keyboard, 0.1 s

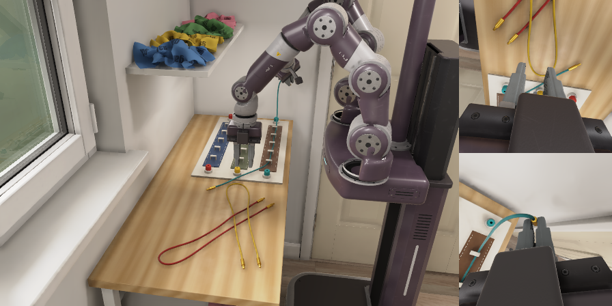R 246 512 1652, 22 71 67, 74 -57 36, 8. L 44 583 1082, 0 100 -1, -99 0 16, 30. Base. Camera 713, 0 46 89, 100 0 0

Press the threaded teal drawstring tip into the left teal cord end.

R> a7 f16 i2 e7 j7 x8
